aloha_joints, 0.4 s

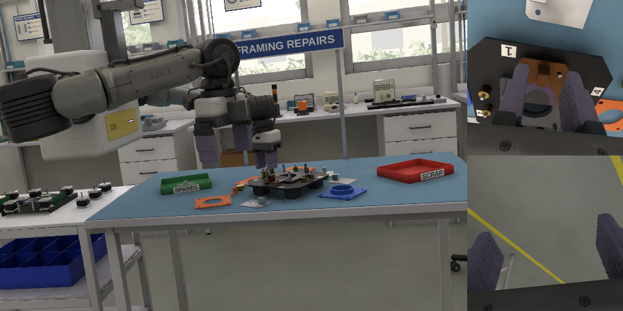R joints 89 70 -81 108 93 -98 66, 470 -400 257, 0 0 -100, 47 88 0, 94. L joints 71 39 -82 112 75 -92 131, 464 146 110, 0 0 -100, -85 52 0, 33. Torso joints 371. Base. Camera 677 -1312 412, -21 96 -18, 98 19 -12
[1.232, 0.681, -1.425, 1.960, 1.305, -1.601, 2.279, 0.36, 1.559, 1.220, -1.410, 1.885, 1.615, -1.712, 1.159, 1.00, 0.371, 0.000, 0.000, 0.000]

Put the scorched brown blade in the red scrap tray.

[1.201, 0.706, -1.455, 1.911, 1.267, -1.541, 2.214, 0.36, 1.559, 1.221, -1.410, 1.885, 1.615, -1.710, 1.158, 1.00, 0.372, 0.000, 0.000, 0.000]
